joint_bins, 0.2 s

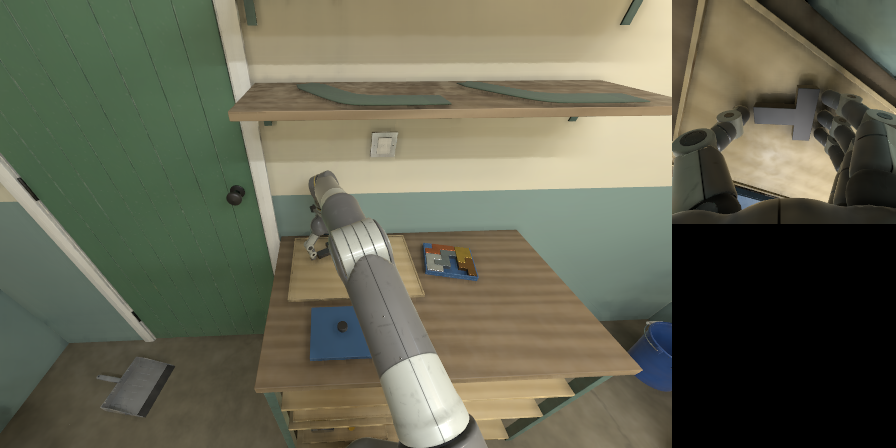R joints -31 61 -16 50 -10 84 46, 736 305 31, 2 0 -100, 63 -78 1, 94, tips 0 -60 176, 30 57 178, 0 57 178, -30 58 178. Torso joints 654. Base. Camera 25 169 735, 77 11 -63, 14 -99 0

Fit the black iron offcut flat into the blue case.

128 128 129 129 129 127 128 118 128 134 128 128 122 128 128 122 128 128 122 128 128 128 128 128
